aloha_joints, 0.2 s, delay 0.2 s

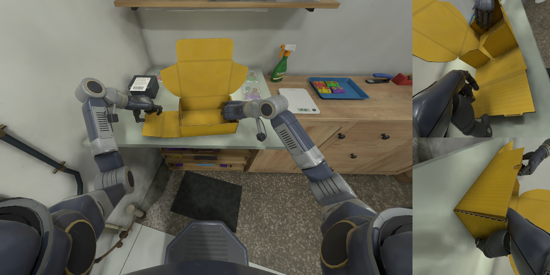R joints 39 49 -61 91 55 -62 -76, 601 -107 25, 70 -8 -71, 0 99 -11, 5, tips 15 43 122, 21 63 124, 4 63 124, -12 63 122, -28 64 109. L joints 24 45 -3 77 47 -102 -67, 565 260 33, 18 -5 -98, -46 88 -13, 35, tips 15 -12 110, 15 -80 111, 6 -43 74, -10 -40 66, -21 -39 60. Torso joints 503. Base. Camera 106 3 506, 60 1 -80, 2 -100 0
[0.423, 0.787, -0.060, 1.351, 0.818, -1.789, -1.175, 0.36, 0.015, -0.012, 0.110, 0.015, -0.080, 0.111, 0.006, -0.043, 0.074, -0.010, -0.040, 0.066, -0.021, -0.039, 0.060, 0.672, 0.858, -1.068, 1.586, 0.966, -1.082, -1.321, 0.05, 0.015, 0.043, 0.122, 0.021, 0.063, 0.124, 0.004, 0.063, 0.124, -0.012, 0.063, 0.122, -0.028, 0.064, 0.109, 0.503, 0.000, 0.000, 0.000]

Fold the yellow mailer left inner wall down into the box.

[0.392, 0.831, -0.062, 1.378, 0.822, -1.819, -1.100, 0.33, 0.016, -0.014, 0.109, 0.015, -0.081, 0.111, 0.006, -0.043, 0.074, -0.010, -0.040, 0.066, -0.021, -0.039, 0.059, 0.678, 0.843, -1.080, 1.591, 0.945, -1.058, -1.340, 0.00, 0.019, 0.069, 0.108, 0.020, 0.049, 0.119, 0.005, 0.058, 0.121, -0.012, 0.059, 0.120, -0.028, 0.063, 0.109, 0.503, 0.000, 0.000, 0.000]
